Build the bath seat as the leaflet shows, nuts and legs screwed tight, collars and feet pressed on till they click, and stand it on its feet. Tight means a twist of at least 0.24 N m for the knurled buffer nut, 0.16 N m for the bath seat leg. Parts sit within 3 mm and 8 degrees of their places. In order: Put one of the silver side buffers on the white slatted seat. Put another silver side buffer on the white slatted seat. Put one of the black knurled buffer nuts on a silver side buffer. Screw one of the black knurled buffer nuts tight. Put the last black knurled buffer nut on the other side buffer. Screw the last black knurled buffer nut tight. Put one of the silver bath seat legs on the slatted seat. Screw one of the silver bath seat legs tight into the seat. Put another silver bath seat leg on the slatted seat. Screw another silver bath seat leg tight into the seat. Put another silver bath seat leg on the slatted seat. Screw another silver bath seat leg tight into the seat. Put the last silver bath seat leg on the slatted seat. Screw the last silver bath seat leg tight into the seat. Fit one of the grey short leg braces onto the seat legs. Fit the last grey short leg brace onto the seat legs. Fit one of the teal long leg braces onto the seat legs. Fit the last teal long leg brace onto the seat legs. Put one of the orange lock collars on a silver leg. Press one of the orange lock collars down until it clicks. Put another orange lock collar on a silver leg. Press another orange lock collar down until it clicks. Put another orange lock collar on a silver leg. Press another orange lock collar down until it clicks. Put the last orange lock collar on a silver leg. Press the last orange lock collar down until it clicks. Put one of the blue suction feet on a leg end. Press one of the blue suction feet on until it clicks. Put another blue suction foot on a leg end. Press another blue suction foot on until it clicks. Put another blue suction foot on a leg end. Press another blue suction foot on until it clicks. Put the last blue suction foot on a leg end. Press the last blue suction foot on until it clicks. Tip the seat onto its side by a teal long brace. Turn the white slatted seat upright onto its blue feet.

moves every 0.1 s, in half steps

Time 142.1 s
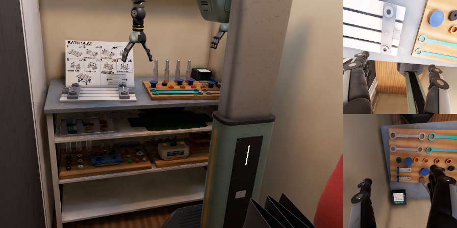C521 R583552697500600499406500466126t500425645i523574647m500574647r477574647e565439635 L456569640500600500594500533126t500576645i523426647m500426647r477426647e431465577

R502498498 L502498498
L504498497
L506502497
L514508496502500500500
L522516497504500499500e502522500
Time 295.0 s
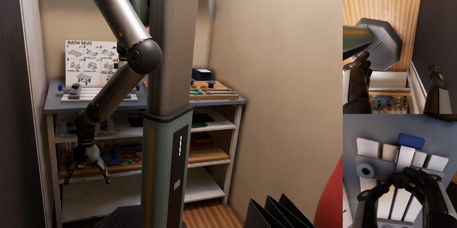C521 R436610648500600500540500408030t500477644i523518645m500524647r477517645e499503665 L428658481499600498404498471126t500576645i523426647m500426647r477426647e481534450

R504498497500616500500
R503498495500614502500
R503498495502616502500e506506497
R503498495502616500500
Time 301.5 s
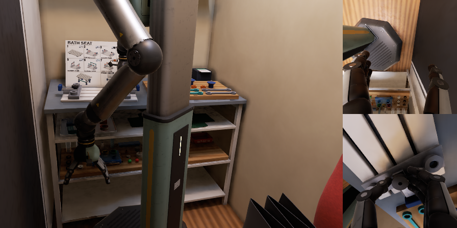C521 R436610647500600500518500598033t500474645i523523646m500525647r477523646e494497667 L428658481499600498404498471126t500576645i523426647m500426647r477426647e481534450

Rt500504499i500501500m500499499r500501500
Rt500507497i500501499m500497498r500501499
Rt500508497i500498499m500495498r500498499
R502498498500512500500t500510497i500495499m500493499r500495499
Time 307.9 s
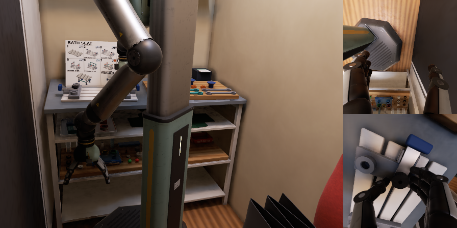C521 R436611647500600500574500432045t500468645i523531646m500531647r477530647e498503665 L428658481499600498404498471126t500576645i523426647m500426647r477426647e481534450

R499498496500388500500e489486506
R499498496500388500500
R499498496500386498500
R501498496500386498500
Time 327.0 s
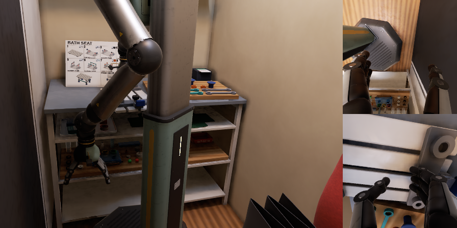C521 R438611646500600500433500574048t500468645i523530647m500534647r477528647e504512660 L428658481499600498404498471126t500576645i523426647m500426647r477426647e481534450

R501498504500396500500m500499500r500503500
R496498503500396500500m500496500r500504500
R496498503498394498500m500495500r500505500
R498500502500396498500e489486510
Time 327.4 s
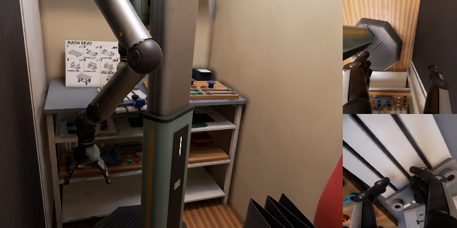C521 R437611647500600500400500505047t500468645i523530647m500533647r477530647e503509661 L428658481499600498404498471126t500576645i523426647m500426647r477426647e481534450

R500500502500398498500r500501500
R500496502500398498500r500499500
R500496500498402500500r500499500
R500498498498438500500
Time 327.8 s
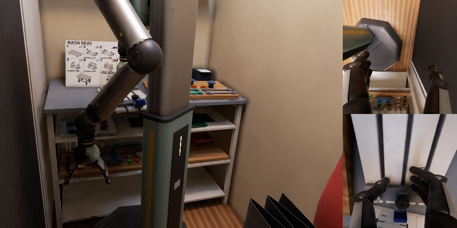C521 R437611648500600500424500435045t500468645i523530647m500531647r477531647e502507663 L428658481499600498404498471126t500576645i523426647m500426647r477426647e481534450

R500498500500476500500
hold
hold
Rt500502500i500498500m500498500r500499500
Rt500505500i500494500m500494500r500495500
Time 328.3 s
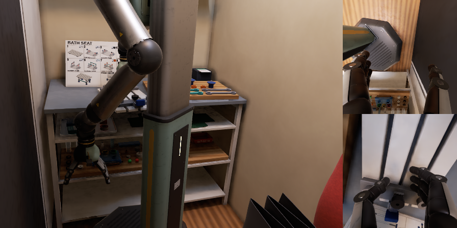C521 R437611648500600500431500427044t500468645i523529647m500530647r477530647e501507663 L428658481499600498404498471126t500576645i523426647m500426647r477426647e481534450

Rt500509500i500491500m500491500r500492500
Rt500511500i500489500m500489500r500489500
Rt500512500i500488500m500488500r500488500
Rt500506500i500494500m500494500r500490500
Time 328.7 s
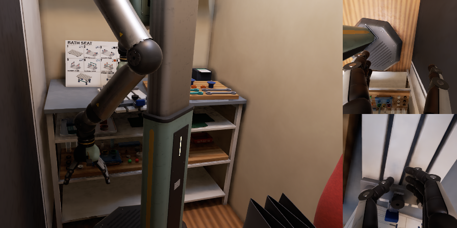C521 R437611648500600500431500427022t500479645i523517647m500519647r477519647e501507663 L428658481499600498404498471126t500576645i523426647m500426647r477426647e481534450

Rt500506500i500495500m500494500r500495500
Rt500503499i500497499m500498499r500499499
Rt500509497i500494498m500494498r500497499
Rt500502500i500499500m500498500r500498500
Rt500505498i500497499m500497499r500497499
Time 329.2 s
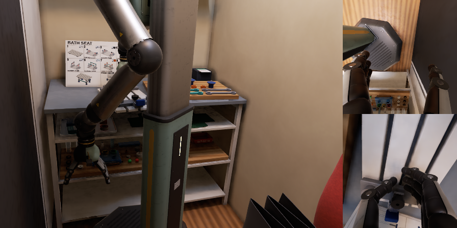C521 R437611648500600500431500427010t500486644i523512646m500513646r477514646e501507663 L428658481499600498404498471126t500576645i523426647m500426647r477426647e481534450

R501498496500512500500t500498501i500502501m500501501r500501501
R501498496500524500500r500500501
R502498498502530500500r500501501
R502498498502530500500t500499501i500501500
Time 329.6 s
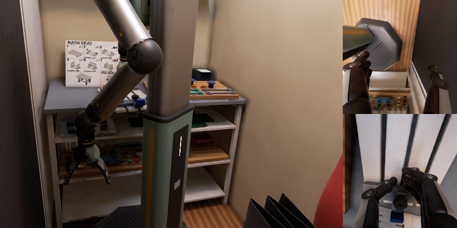C521 R437611648500600500421500438011t500485644i523514647m500514647r477514647e502507663 L428658481499600498404498471126t500576645i523426647m500426647r477426647e481534450

R502498498500530500500
R502498498500532500500
R502498498500532500500
R501498496500530502500
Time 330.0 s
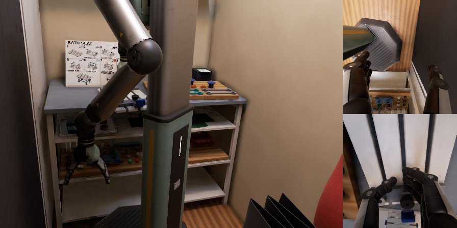C521 R438611648501600500409500459012t500484645i523514647m500514647r477514647e502508662 L428658481499600498404498471126t500576645i523426647m500426647r477426647e481534450

R501498496502530502500
R502498498502532500500
R499498496500530500500
R499500496500530500500
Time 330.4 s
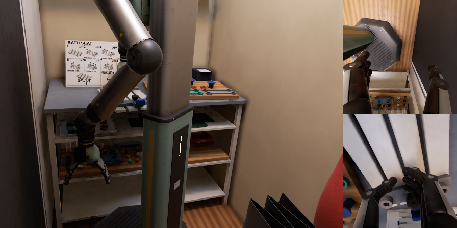C521 R438611647500600500402500481012t500484645i523514647m500514647r477514647e503509662 L428658481499600498404498471126t500576645i523426647m500426647r477426647e481534450

R502500498500530500500
R502498498500530500500
R501498496500532500500
R499498496500532500500
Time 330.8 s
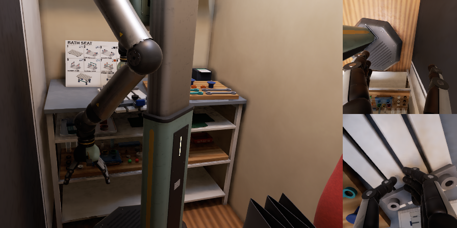C521 R438611647500600500400500505012t500484645i523514647m500514647r477514647e503509662 L428658481499600498404498471126t500576645i523426647m500426647r477426647e481534450

R499498496502530500500
R501498496502530500500
R501498496500530500500
R500498498500530502500e500494502
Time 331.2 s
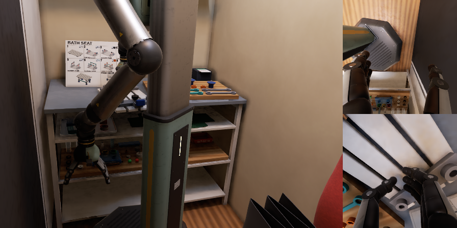C521 R438611647501600500404501528012t500484645i523514647m500514647r477514647e503510661 L428658481499600498404498471126t500576645i523426647m500426647r477426647e481534450

R499498496500530502500
R499498496500530500500
R501498496500530500500
R499498496502530500500
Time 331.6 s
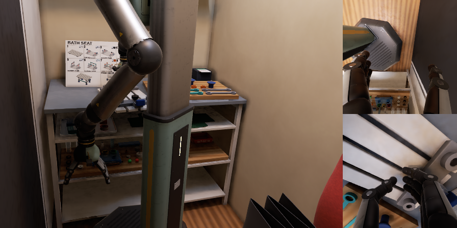C521 R438611646500600500413500550012t500484645i523514647m500514647r477514647e504510661 L428658481499600498404498471126t500576645i523426647m500426647r477426647e481534450

R499498496502530500500
R499498496500532500500
R500498498500532500500
R500498498500530500500
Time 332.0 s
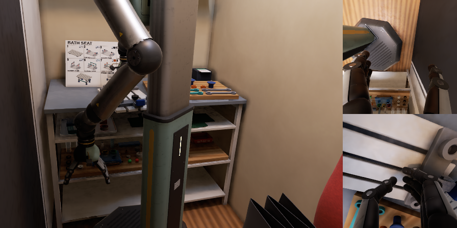C521 R438611646500600500427501569012t500484645i523514647m500514647r477514647e503511661 L428658481499600498404498471126t500576645i523426647m500426647r477426647e481534450

R499498496500530500500
R499498496502530500500
R500498498502530500500
R500498498500530502500
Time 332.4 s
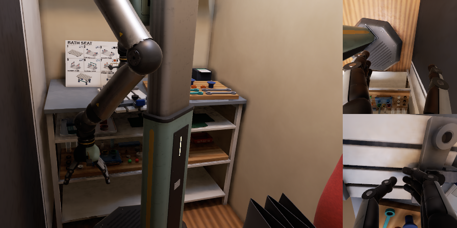C521 R437611646501600500445500584012t500484645i523514647m500514647r477514647e503512660 L428658481499600498404498471126t500576645i523426647m500426647r477426647e481534450

R500498498500530502500
R499498496500530500500
R499500496500520500500
hold
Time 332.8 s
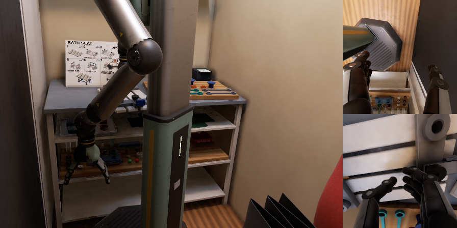C521 R437611646500600500463500593012t500484645i523514647m500514647r477514647e504513660 L428658481499600498404498471126t500576645i523426647m500426647r477426647e481534450

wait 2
Rt500497500i500503500m500503500r500503500
Rt500494500i500506500m500506500r500506500
Rt500490500i500510500m500510500r500509500
Rt500488500i500511500m500511500r500511500
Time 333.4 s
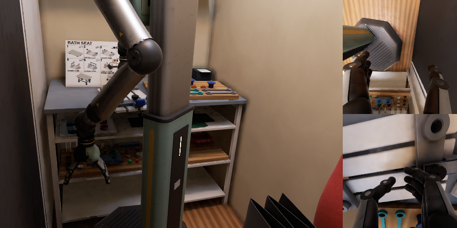C521 R437611646500600500463500593021t500480645i523519647m500519647r477519647e504513660 L428658481499600498404498471126t500576645i523426647m500426647r477426647e481534450

Rt500488500i500512500m500512500r500512500
hold
hold
hold
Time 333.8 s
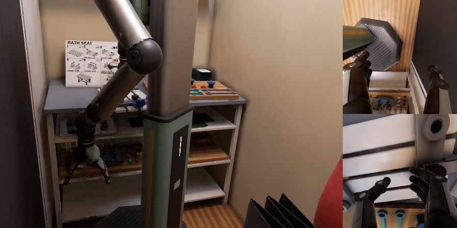C521 R437611646500600500463500593043t500469645i523530647m500530647r477530647e504513660 L428658481499600498404498471126t500576645i523426647m500426647r477426647e481534450

hold
hold
R502498498500480500500
R502498500500438500500
R502498502500408498500
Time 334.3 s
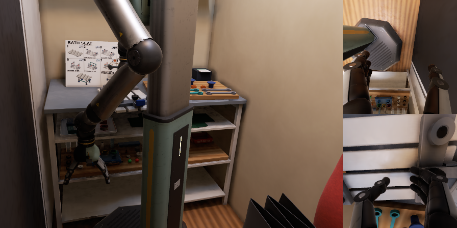C521 R437611646500600500445500583045t500468645i523531647m500530647r477531647e504512660 L428658481499600498404498471126t500576645i523426647m500426647r477426647e481534450

R504498501500394498500
R502498502500394500500
R500498502498392500500e495482509
R498498502498396500500
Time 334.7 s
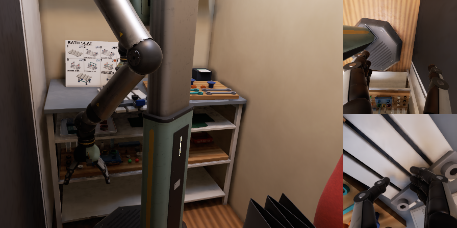C521 R438611647500600500402500518045t500468645i523531647m500531647r477530647e503509661 L428658481499600498404498471126t500576645i523426647m500426647r477426647e481534450

R498498502500394498500
R500498500500396498500
R498498502500394500500
R498498502500414500500
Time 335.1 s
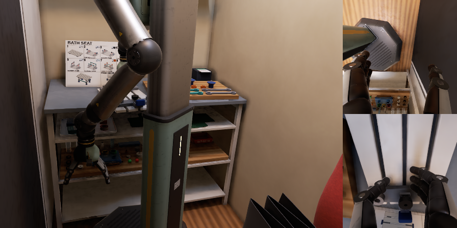C521 R437611648500600500419500442045t500468645i523531647m500531647r477531647e502507663 L427658481499600498404498471126t500576645i523426647m500426647r477426647e481534450

R502498498500458500500
R501498496500490500500
R500498498
hold
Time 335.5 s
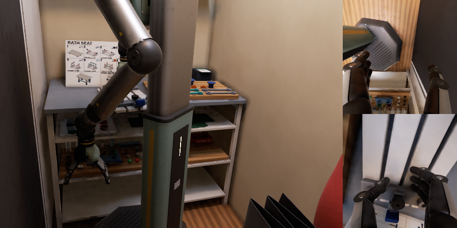C521 R437611648500600500431500427045t500468645i523531647m500531647r477531647e502507663 L428658481499600498404498471126t500576645i523426647m500426647r477426647e481534450

Rt500504500i500497500m500496500r500497500
Rt500507500i500493500m500493500r500493500
Rt500510500i500490500m500490500r500490500
R502498498t500512500i500488500m500489500r500488500
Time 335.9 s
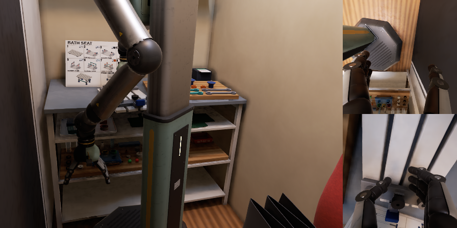C521 R437611648500600500431500427034t500473645i523525647m500525647r477525647e501507663 L428658481499600498404498471126t500576645i523426647m500426647r477426647e481534450

Rt500509500i500492500r500492500
Rt500508498i500496499m500496499r500496499
Rt500501500i500499500m500499500r500499500
Rt500503500i500497500m500496500r500496500
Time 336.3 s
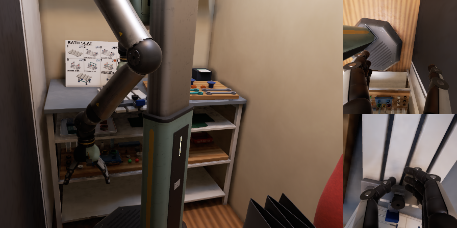C521 R437611648500600500431500428018t500482644i523518646m500518647r477518646e502507663 L428658481499600498404498471126t500576645i523426647m500426647r477426647e481534450

Rt500506498i500497499m500496499r500497499
Rt500517493i500491497m500491497r500491497
Rt500501500i500498500m500498500r500498500
Rt500503499i500499500m500498500r500498500
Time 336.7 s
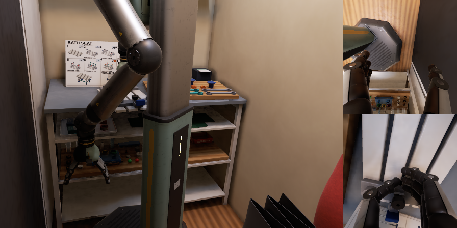C521 R437611648500600500431500428004t500490642i523513645m500512645r477512645e502507663 L428658481499600498404498471126t500576645i523426647m500426647r477426647e481534450

R500498498500506500500t500507498i500496499m500495499r500495499
R502498498500518500500t500495502i500501501m500502501r500501501
R501498496500526500500
R501498496500530500500
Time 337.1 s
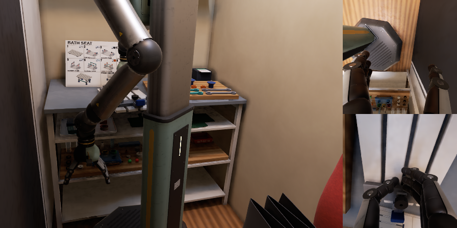C521 R437611648500600500421500438008t500488644i523513646m500513646r477512646e502507663 L428658481499600498404498471126t500576645i523426647m500426647r477426647e481534450

R501498496500532500500t500495502
R502498498502532500500
R502498498502530500500
R502498498500530502500
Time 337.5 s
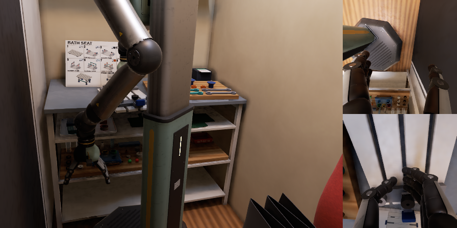C521 R438611647501600500409501459012t500485645i523514646m500514647r477513647e502508662 L428658481499600498404498471126t500576645i523426647m500426647r477426647e481534450

R501498496500530502500
R501498496500530500500
R501500496500532500500
R500500498500532500500e498498502
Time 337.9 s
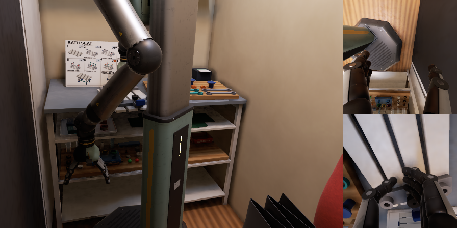C521 R438611647500600500402500482012t500485645i523514646m500514647r477513647e503509662 L428658481499600498404498471126t500576645i523426647m500426647r477426647e481534450

R500498498500530500500
R500496498502530500500
R501498496502530500500
R501498496500530500500
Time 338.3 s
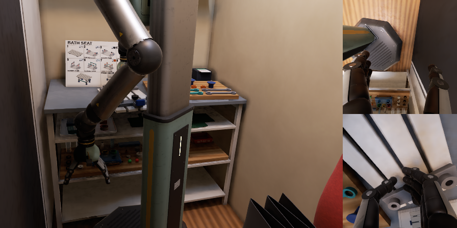C521 R438611647500600500400500505012t500485645i523514646m500514647r477513647e503509662 L428658481499600498404498471126t500576645i523426647m500426647r477426647e481534450

R501498496500530500500
R501498496500530500500
R499498496500530500500
R499498496500530500500
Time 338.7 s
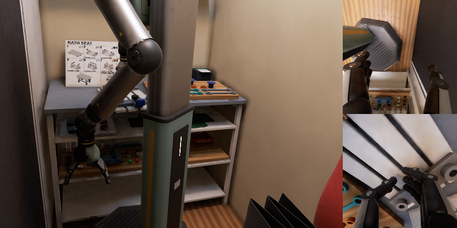C521 R438611647501600500404501528012t500485645i523514646m500514647r477513647e503510661 L428658481499600498404498471126t500576645i523426647m500426647r477426647e481534450

R501500496502532500500
R501500496502530502500
R499498496500530502500
R500496498500532500500
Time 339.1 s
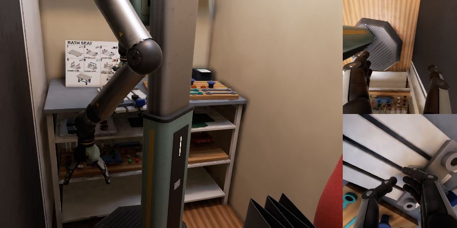C521 R438611646500600500413500550012t500485645i523514646m500514647r477513647e504510661 L428658481499600498404498471126t500576645i523426647m500426647r477426647e481534450

R500498498500532500500
R499500496500530500500
R499498496502530500500
R499498496502530500500
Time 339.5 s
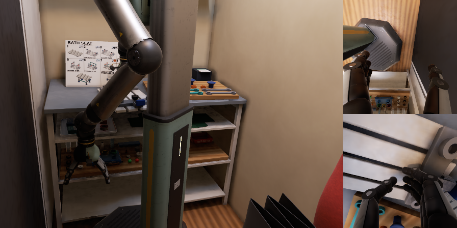C521 R438611646500600500428500569012t500485645i523514646m500514647r477513647e504511660 L428658481499600498404498471126t500576645i523426647m500426647r477426647e481534450

R499498496500530500500
R500498498500530500500
R500498498500530500500
R500498498500530500500
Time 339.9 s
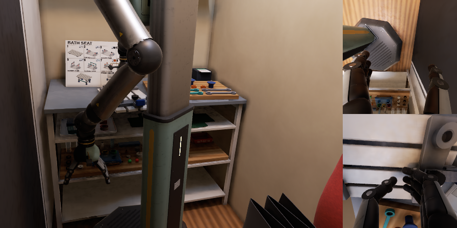C521 R437611646501600500445501584012t500485645i523514646m500514647r477513647e504512660 L428658481499600498404498471126t500576645i523426647m500426647r477426647e481534450

R499498496500532502500
R499498496502532502500
R500498498502524500500
R500498498500512500500
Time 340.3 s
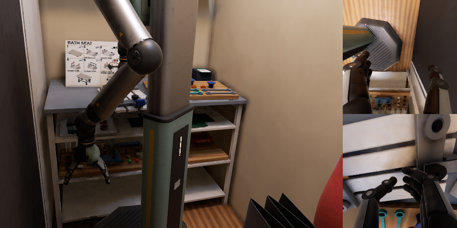C521 R437611646500600500463500593012t500485645i523514646m500514647r477513647e504513659 L428658481499600498404498471126t500576645i523426647m500426647r477426647e481534450

hold
hold
R500490498t500497500i500503500m500503500r500504500
R500480498t500493500i500507500m500506500r500507500e497486509
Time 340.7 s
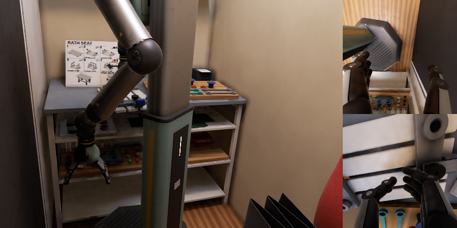C521 R437610646500600500464500593014t500484645i523515646m500515647r477515647e504513660 L428658481499600498404498471126t500576645i523426647m500426647r477426647e481534450

R502474498t500490500i500510500m500509500r500510500
R502474498t500488500i500512500m500511500r500511500
R500476498t500488500i500512500m500512500r500512500
R498476498500498500500t500487500i500512500m500513500r500512500
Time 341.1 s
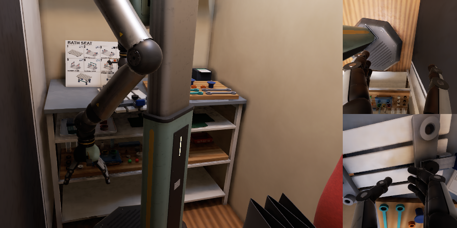C521 R437605646500600500463500593038t500472645i523528647m500527647r477527647e504510661 L428658481499600498404498471126t500576645i523426647m500426647r477426647e481534450

R496480501500484500500t500487500i500512500m500513500r500513500
R492486501500466500500t500487500i500512500m500512500r500512500e489486508
R488492504500448498500t500487500i500512500m500512500r500513500e481482511
R485494506500432498500i500509500r500509500
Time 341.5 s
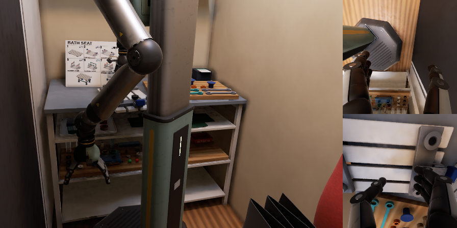C521 R435602647500600500436500577066t500458645i523541647m500541647r477541647e502507663 L428658481499600498404498471126t500576645i523426647m500426647r477426647e481534450

R483496507500418500500
R483498507500414500500
R481498509500412500500
R481500509500412498500
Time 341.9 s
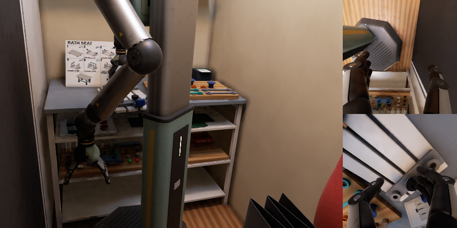C521 R431602649500600500403500522073t500454645i523545647m500544647r477545647e499507663 L428658481499600498404498471126t500576645i523426647m500426647r477426647e481534450

R481498509500412500500
R481498509500410500500
R481498507500412500500
R481498507500408498500e477490506
